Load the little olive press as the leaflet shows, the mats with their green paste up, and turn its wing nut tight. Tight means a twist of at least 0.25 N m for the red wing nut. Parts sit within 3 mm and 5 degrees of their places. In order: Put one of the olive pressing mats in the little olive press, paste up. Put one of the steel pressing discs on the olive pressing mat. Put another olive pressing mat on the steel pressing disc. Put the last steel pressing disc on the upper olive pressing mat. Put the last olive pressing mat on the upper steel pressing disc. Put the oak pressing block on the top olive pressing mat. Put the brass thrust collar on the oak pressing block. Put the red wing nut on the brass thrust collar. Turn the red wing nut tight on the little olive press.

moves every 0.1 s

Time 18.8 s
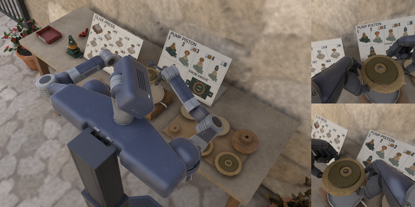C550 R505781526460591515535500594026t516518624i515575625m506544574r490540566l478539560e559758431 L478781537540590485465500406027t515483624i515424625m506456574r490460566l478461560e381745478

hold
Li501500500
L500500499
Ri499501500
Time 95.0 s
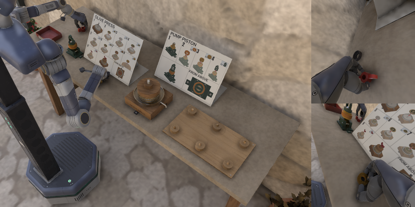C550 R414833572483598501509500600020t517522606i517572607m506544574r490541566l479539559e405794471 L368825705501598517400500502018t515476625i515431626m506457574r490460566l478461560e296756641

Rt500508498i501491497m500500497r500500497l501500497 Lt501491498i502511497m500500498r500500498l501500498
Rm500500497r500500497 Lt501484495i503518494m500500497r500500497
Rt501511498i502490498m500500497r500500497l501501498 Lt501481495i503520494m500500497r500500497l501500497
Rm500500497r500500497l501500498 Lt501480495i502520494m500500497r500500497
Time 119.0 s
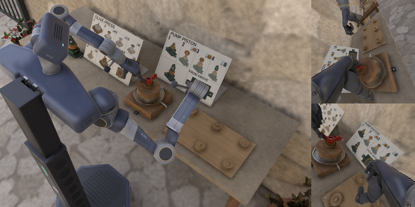C550 R539779491483598504519500598028t516517606i516577608m506544574r490540566l478539559e508772411 L472782528505599516404500527066t515507625i514396624m506457574r490460566l479460559e381714571

Li497504500
L496500504500498500500i498504500
L495500506i498503500
L495501509i498503500
L495501510i497503500
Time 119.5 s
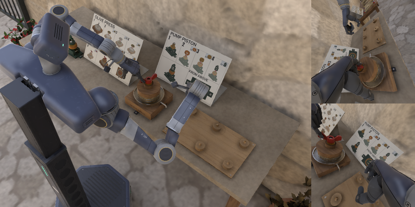C550 R540780491483598504519500598028t516517606i516577608m506544574r490540566l478539559e508772411 L472782529505599516404500527066t515507625i515395624m506457574r490460566l479460559e380714571

L494501512i497504500
L494501513i496505500
L498500501500500500500i495506500
L499500500500498500500i494507501
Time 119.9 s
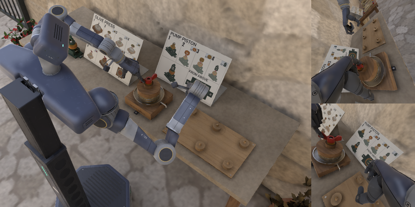C550 R540779490483598504519500598028t516517606i516577608m506544574r490540566l478539559e508772411 L471782529505599516404500528067t515507625i517392623m506457574r490460566l479460559e379715572

Li495506500
Li497505500
Li497504500
Li497504500
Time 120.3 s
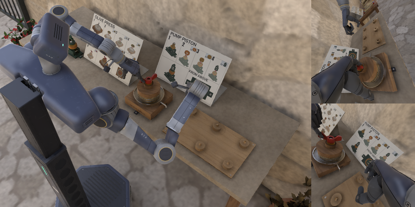C550 R539779491483598504519500598028t516517606i516577608m506544574r490540566l478539559e508772411 L472782528505599516404500527066t515507625i514396624m506457574r490460566l479460559e380715572

Li497503500
L496501506501497500500i497503500
L496502508i498503500
L496502511i498503500
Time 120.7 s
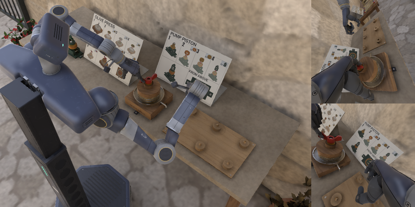C550 R539779491483598504519500598028t516517606i516577608m506544574r490540566l478539559e508772411 L471782528505598517404500527066t515507625i515395624m506457574r490460566l479460559e380715571

L496502513i497503500
L496502513i496503500
L495502514i495504500
L495502516i494505500
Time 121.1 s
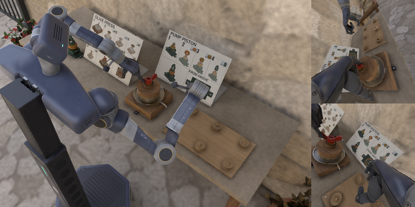C550 R539779490483598504519500598028t516517606i516577608m506544574r490540566l478539559e508772411 L471782530505598517404501528068t515507625i518392623m506457574r490460566l479460559e378715572

L499501500500498500500i493507500
L500501499i493508501
Li494506500
Li496504500
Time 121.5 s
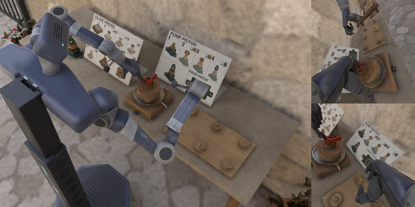C550 R539779491483598504519500598028t516517606i516577608m506544574r490540566l478539559e508771411 L471782529506599516404501528066t515507625i514396624m506457574r490460566l479460559e380716572

Li496503500
Li496503499
L497501507500497501500i497502499
L497501509i498502499
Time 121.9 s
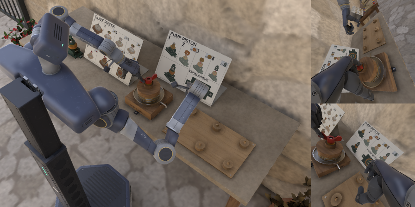C550 R539779491483598504519500598028t516517606i516577608m506544574r490540566l478539559e508772411 L471782529505599516404501527066t515507625i514396624m506457574r490460566l479460559e380716572

L497501511i498502499
L497502513i497502499
L496502514i496502499
L495502515i495503499
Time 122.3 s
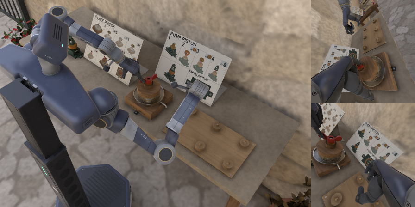C550 R539779490483598504519500598028t516517606i516577608m506544574r490540566l478539559e508772411 L471782530505599516404501528067t515507625i517393623m506457574r490460566l479460559e378716572

L496502516i494504499
L500501501500498500500i493505500
Li493506500
Li494505500
